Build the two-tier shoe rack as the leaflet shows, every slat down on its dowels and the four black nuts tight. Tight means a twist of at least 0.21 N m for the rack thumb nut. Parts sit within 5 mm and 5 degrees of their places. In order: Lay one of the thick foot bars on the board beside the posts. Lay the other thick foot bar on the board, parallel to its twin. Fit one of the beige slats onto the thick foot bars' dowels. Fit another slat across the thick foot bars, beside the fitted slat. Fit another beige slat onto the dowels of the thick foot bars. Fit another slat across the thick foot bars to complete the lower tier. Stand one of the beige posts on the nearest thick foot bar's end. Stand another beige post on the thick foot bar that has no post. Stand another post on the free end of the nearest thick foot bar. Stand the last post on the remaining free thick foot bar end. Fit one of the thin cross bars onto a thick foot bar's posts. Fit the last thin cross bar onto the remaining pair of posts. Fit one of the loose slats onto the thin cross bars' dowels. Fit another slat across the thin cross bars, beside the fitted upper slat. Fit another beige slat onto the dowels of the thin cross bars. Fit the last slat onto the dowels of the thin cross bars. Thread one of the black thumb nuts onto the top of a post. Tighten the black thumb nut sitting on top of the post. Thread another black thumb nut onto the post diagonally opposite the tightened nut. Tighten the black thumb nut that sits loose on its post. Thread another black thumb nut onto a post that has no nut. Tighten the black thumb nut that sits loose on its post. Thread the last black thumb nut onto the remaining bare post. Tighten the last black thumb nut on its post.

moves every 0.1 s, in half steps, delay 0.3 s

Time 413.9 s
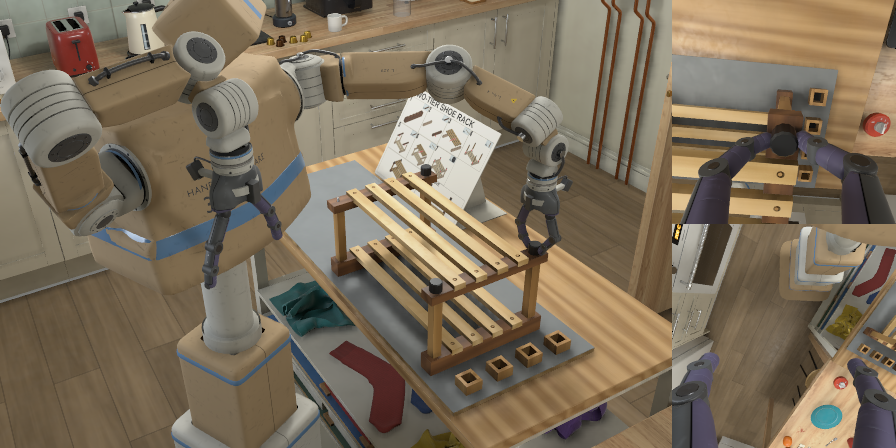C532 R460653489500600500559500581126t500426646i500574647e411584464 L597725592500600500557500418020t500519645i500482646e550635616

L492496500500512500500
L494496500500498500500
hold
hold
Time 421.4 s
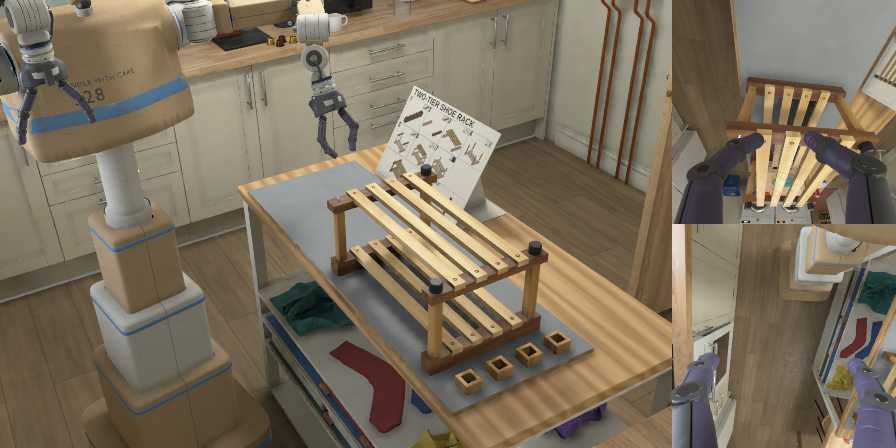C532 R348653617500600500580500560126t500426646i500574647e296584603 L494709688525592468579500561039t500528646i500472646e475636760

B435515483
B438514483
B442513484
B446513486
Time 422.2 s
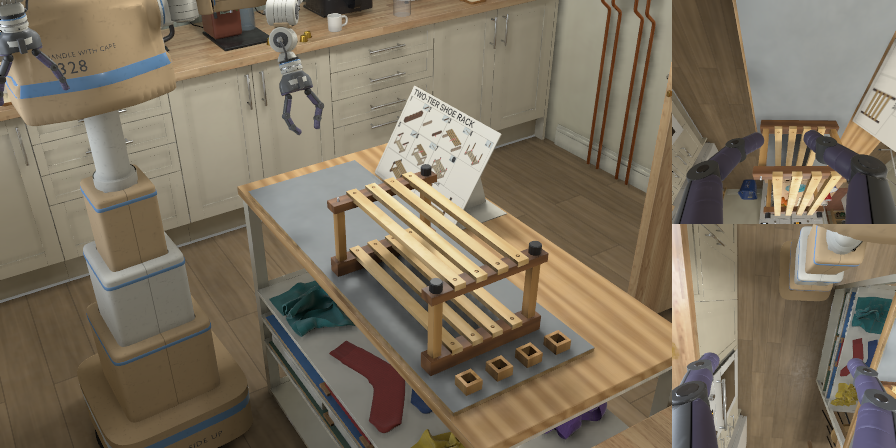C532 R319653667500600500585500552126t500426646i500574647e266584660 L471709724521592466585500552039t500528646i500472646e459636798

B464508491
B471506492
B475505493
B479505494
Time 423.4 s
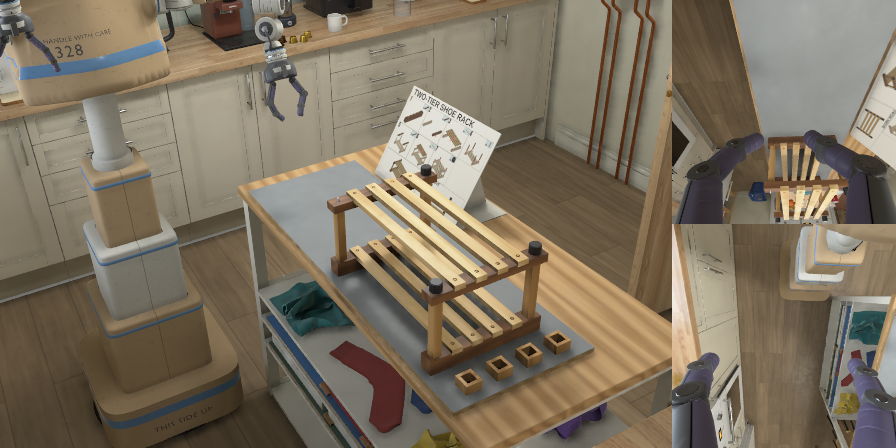C532 R305653697500600500588500547126t500426646i500574647e250584696 L460709745519592465588500548039t500528646i500472646e451636822

L501498511498500501500 B469531500
B465535500
B464536501
L499498498 B464536501
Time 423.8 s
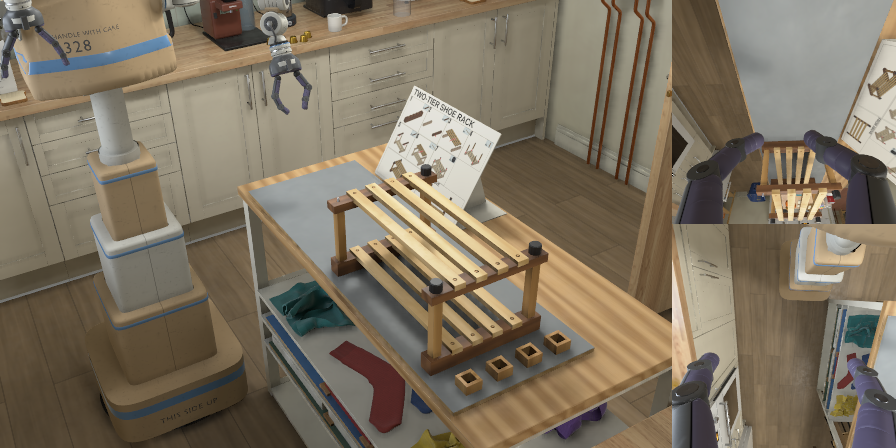C532 R308653710500600500588500547126t500426646i500574647e252584707 L463708759520592465588500548039t500528646i500472646e454636834

B466535500
B469531500
B473526500
B478521500
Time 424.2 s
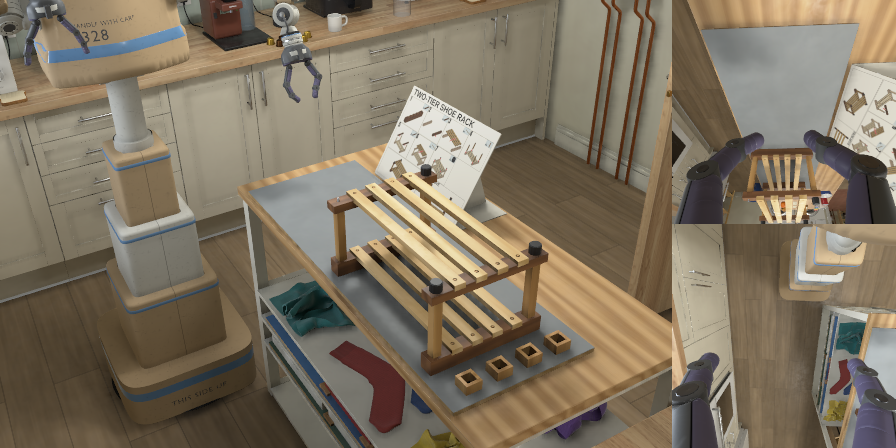C532 R315653731500600500588500547126t500426646i500574647e259584727 L470709779519591464588500548039t500528646i500472646e460636854

B486515500
B493508500
B499506500
B501512500
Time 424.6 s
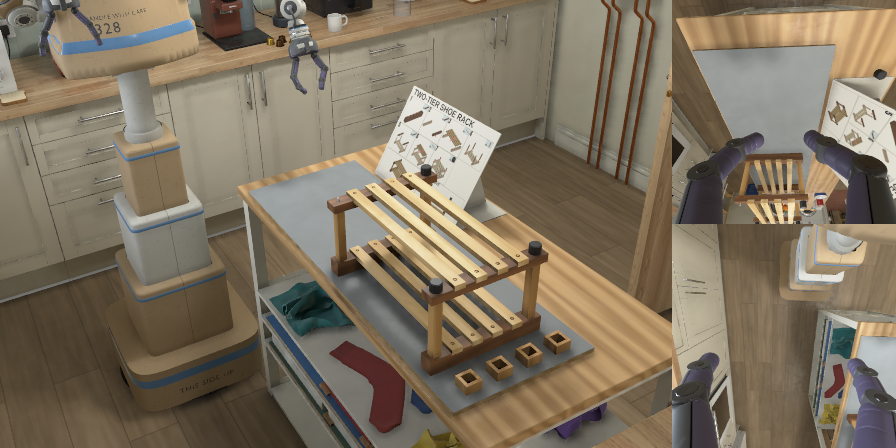C532 R318653744500600500588500547126t500426646i500574647e263584743 L474709793519591464588500548039t500528646i500472646e465636869

B502522500
B503532500
B503541500
B503549501
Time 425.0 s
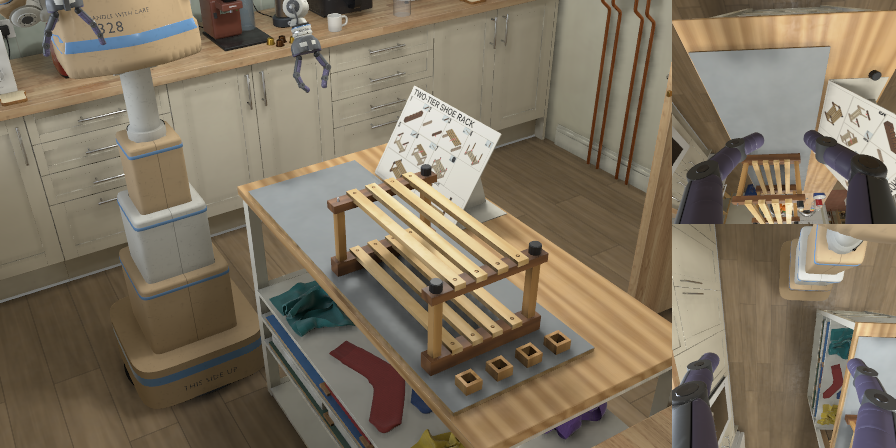C532 R321653746500600501588500547126t500426646i500574647e266584746 L477708795519592465588500548039t500528646i500472646e468636872

B504555501
B505559500
B504561500
B504562501
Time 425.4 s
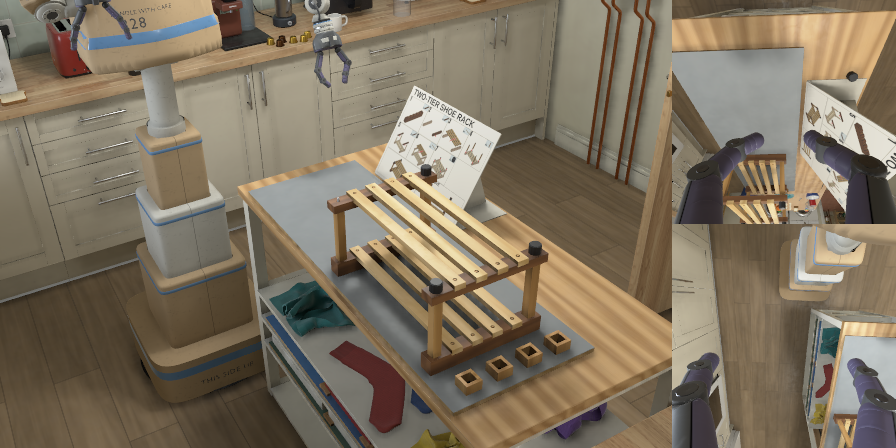C532 R339653755500600500588500548126t500426646i500574647e282584753 L494709804519591465588500548039t500528646i500472646e483636880

B504561501
B504555500
B503551500
B503543500
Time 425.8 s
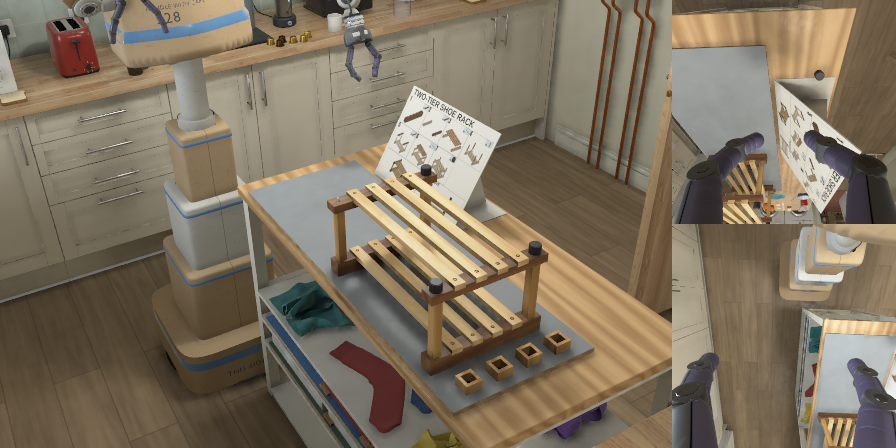C532 R363653766500600500588500548126t500426646i500574647e305584764 L518709815519592465588500548039t500528646i500472646e506636890

B502535500
B502525500
B501514501
hold
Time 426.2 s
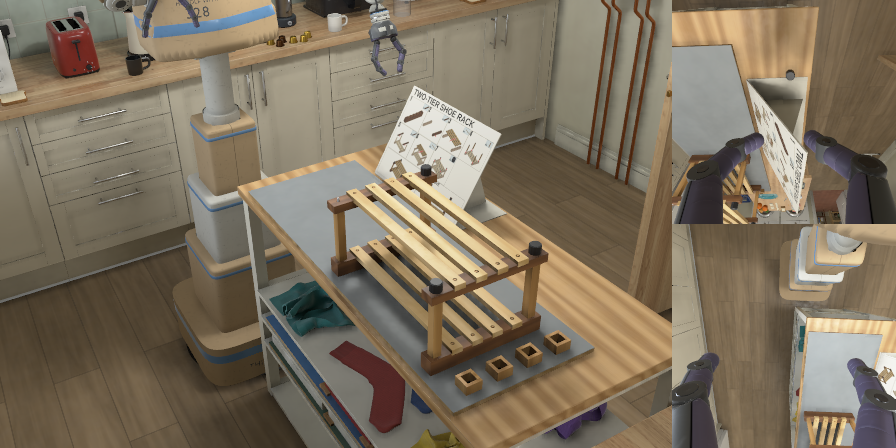C532 R381653774500600500588500547126t500426646i500574647e324584772 L537709823519591464588500548039t500528646i500472646e525636899

hold
hold
hold
hold
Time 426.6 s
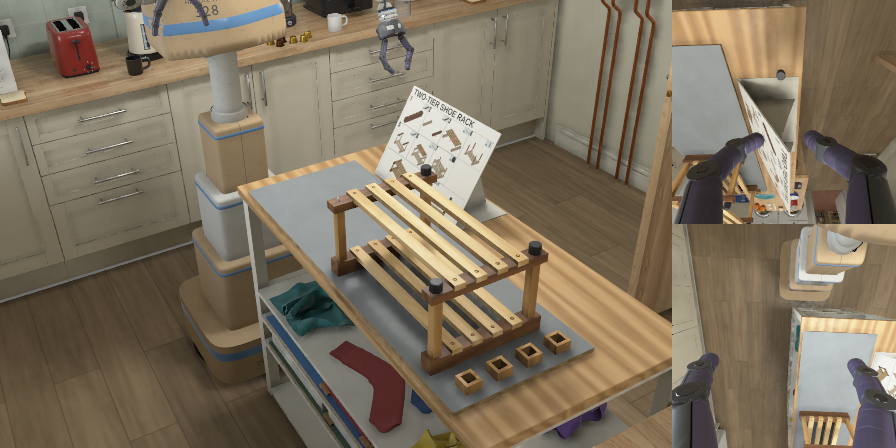C532 R386653776500600500588500548126t500426646i500574647e330584775 L541709825519591465588500548039t500528646i500472646e532636902

hold
hold
hold
hold
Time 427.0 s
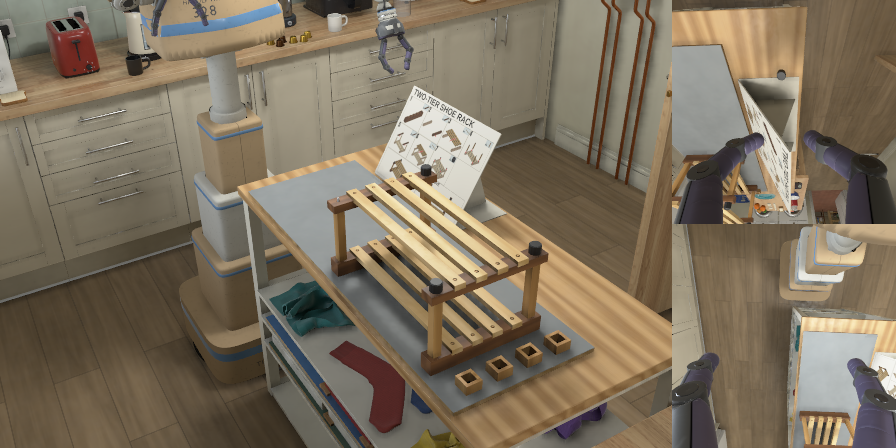C532 R386653776500600500588500548126t500426646i500574647e331584775 L541709825519592465588500548039t500528646i500472646e532636903

hold
L499516498
L500538496
L500558491
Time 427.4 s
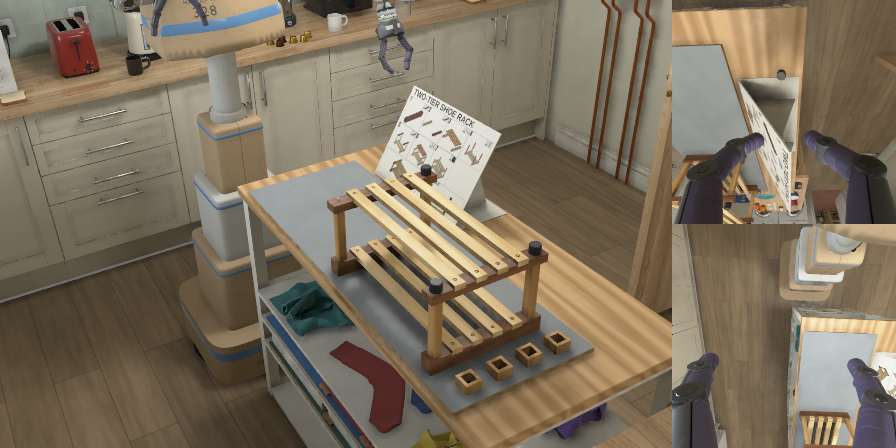C532 R385653776500600500588500548126t500426646i500574647e331584775 L541709825519591465588500548039t500528646i500472646e531636902

L501572488
L500580487
L501580488
L501580488
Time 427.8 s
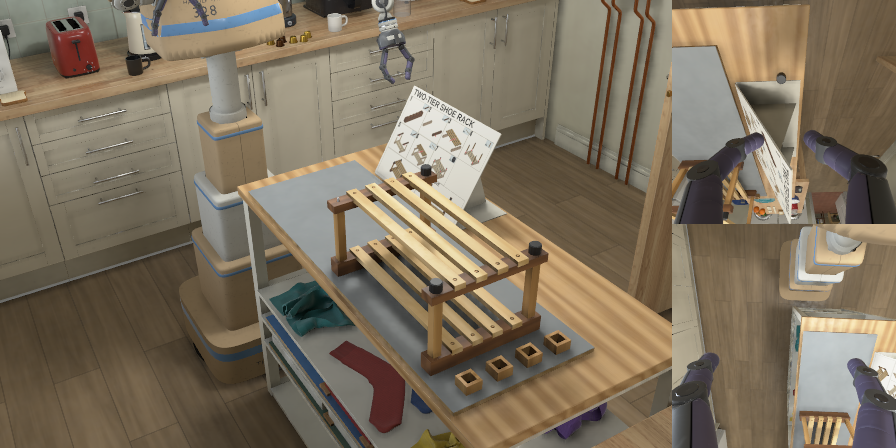C532 R386653776500600500588500548126t500426646i500574647e331584775 L541719824519592465588500548039t500528646i500472646e532638900

L501580488
L501580488
L501580488499502498500e494536459
L500582487e491538453
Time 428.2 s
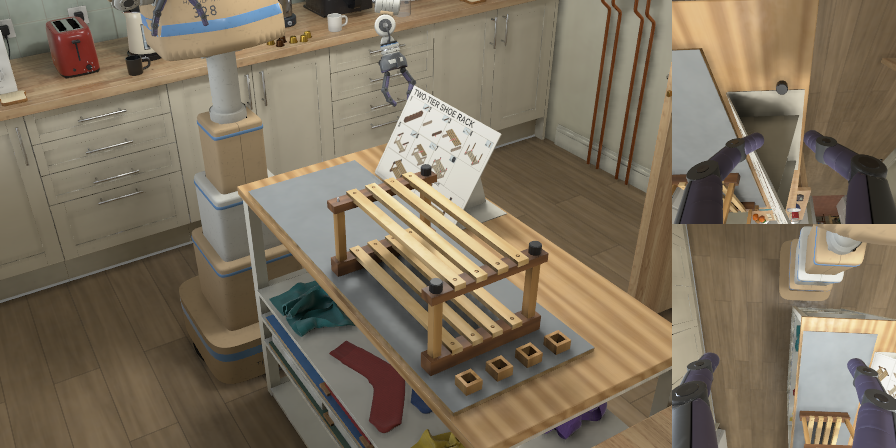C532 R386653776500600500588500548126t500426646i500574647e331584775 L543737821519592465588500548039t500528646i500472646e532645895

L502580486
L501572488497500499500
L500560491
L499544494
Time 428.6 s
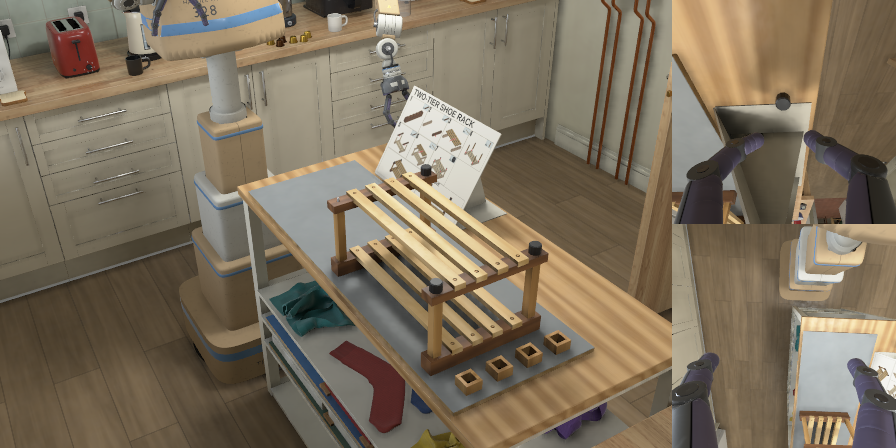C532 R386653776500600500588500548126t500426646i500574647e331584775 L543755818519592465588500547039t500528646i500472646e531653887

L498528496
L497512499
hold
hold
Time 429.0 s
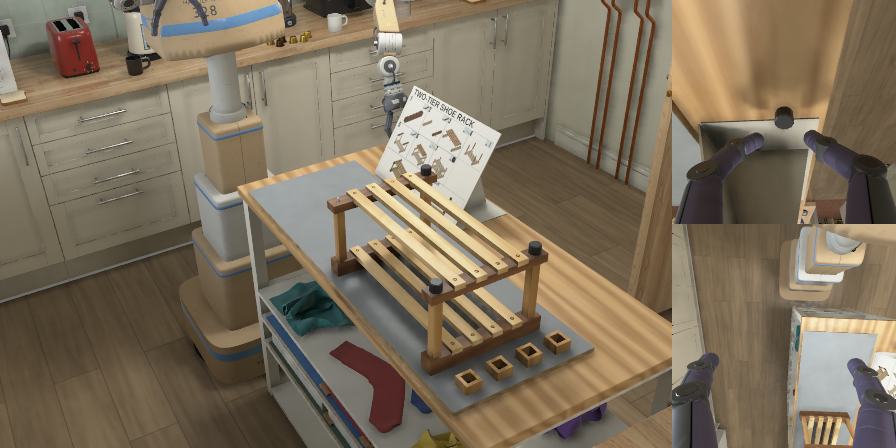C532 R386653776500600500588500548126t500426646i500574647e331584775 L544767816519592464588500547039t500528646i500472646e528661880

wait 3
L498494501
hold
L497496499
hold
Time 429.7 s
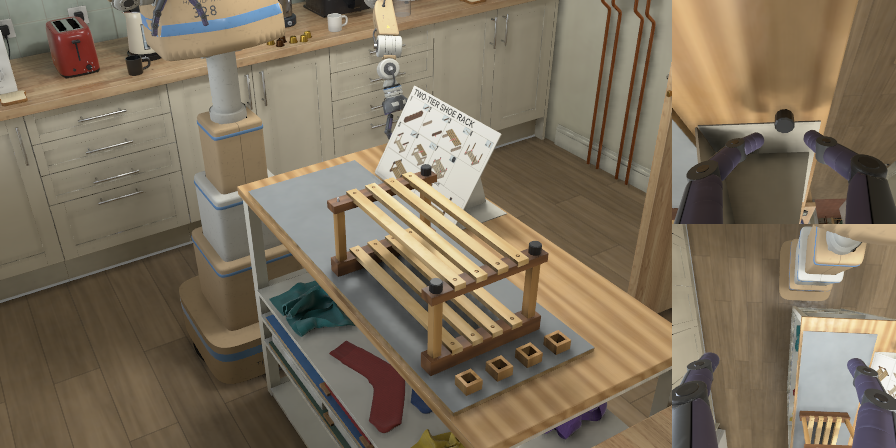C532 R386653776500600500588500548126t500426646i500574647e331584775 L544768816519591464588500547039t500528646i500472646e527663880

hold
L502510495503500501500
L505526487506500504500
L507536481506500504500
L508538483505500502500
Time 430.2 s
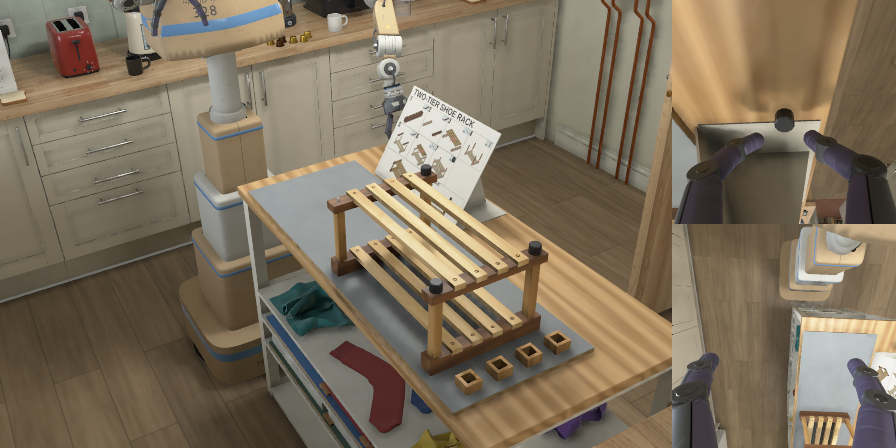C532 R386653776500600500588500548126t500426646i500574647e331584775 L544768815519591464588500547039t500528646i500472646e527663879

L506532488
L503524492
L498512496
hold
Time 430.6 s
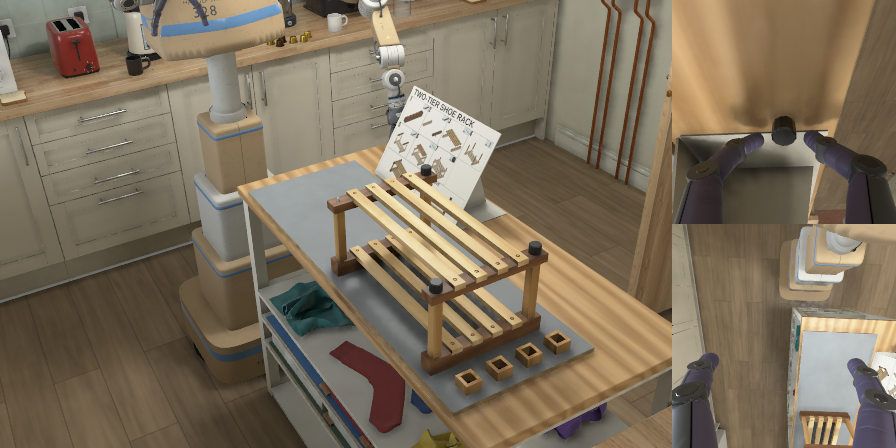C532 R386653776500600500588500548126t500426646i500574647e331584775 L547777812516593468588501547039t500528646i500472646e523668871

hold
Lt500495500i500505500
hold
Lt500495500
Lt500495500i500505500
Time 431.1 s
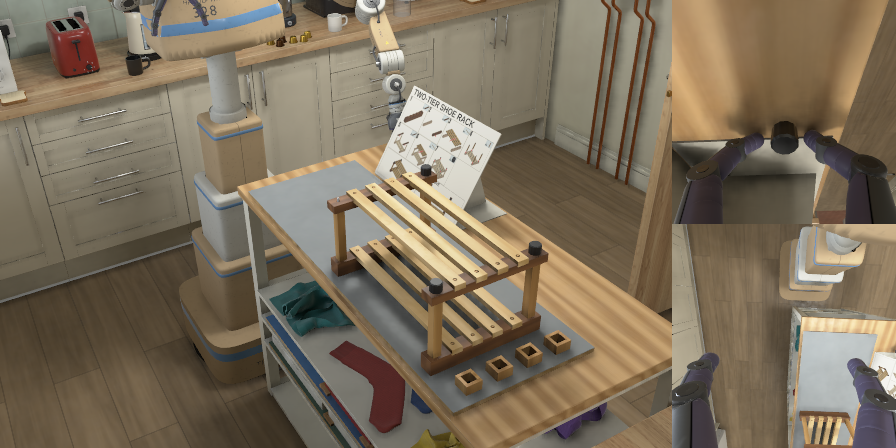C532 R386653776500600500588500548126t500426646i500574647e331584775 L547779811517593468588500547039t500528646i500472646e520672868

Lt500495500i500505500
Lt500495500
Lt500499500i500501500
Lt500487495i500519493
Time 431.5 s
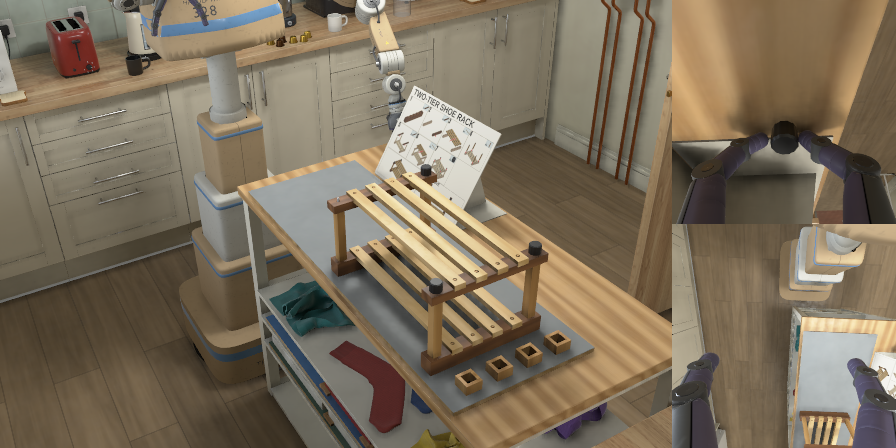C532 R386653776500600500588500548126t500426646i500574647e331584775 L547779811517593468588500547028t500522646i500477646e520672868

Lt500475487i500536481
Lt500467481i500545471
L497494504t500469482
L496484506i500545472
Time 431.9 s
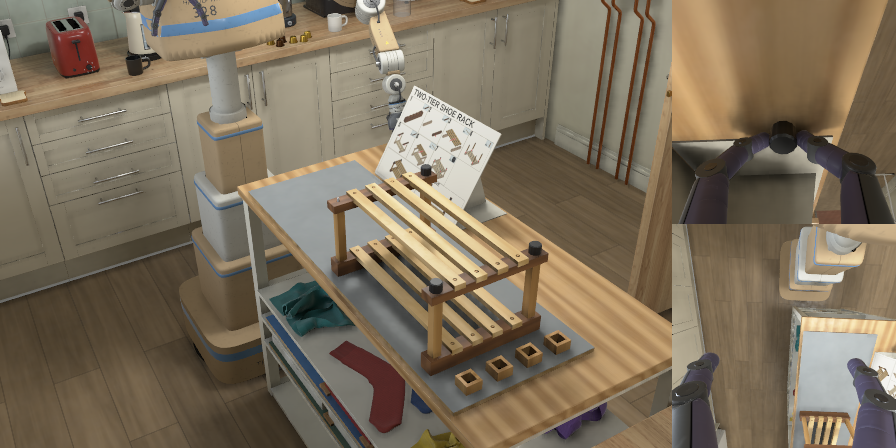C532 R386653776500600500588500548126t500426646i500574647e331584775 L547779811517593468588500547022t500519646i500480646e520672868

L493468512t500475488i500539479
L484446523t500481492i500531485
L477430540503500501500t500487496i500523491
L467426557509500505500t500483494i500527488e534438553
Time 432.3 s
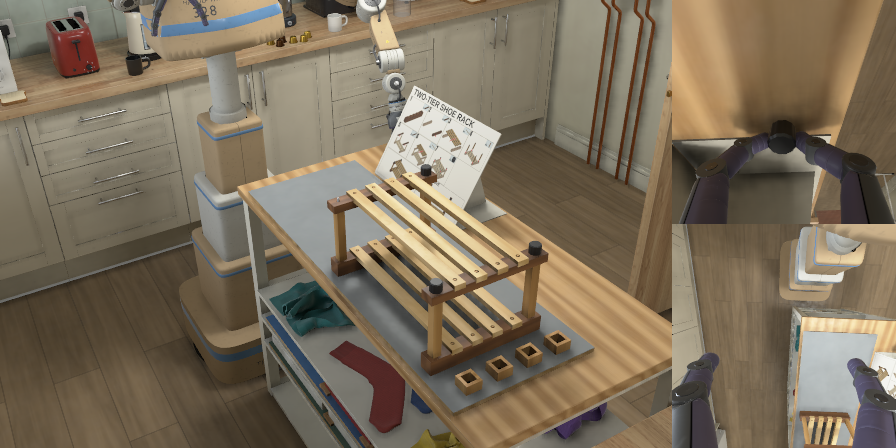C532 R386653776500600500588500548126t500426646i500574647e331584775 L547778812517593468588500547019t500517644i500481646e521671869

L460432570512500507500t500479491i500532485e528442549
L461450563515500508500t500475488i500535481
L469466548514502507500t500473486i500539478
L482480528509502505500t500470484i500543474
